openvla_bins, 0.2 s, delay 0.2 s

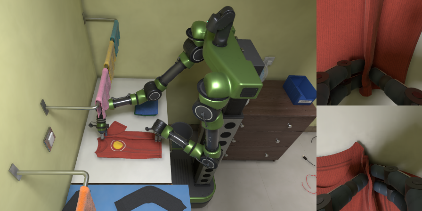R -372 212 1518, -5 68 73, -2 -73 68, 4, tips 0 -10 146, 12 10 147, -12 12 146. L -5 225 1530, -4 68 74, -2 -74 67, 3, tips 0 8 146, 12 -13 147, -12 -12 147. Base. Camera 2075, 5 -68 -73

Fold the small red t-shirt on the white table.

128 128 128 128 128 128 0 128 128 128 128 129 128 128 126 128 128 128 127 128 128 128 0 128 130 128 128 129 128 128 129 128 128 128 128
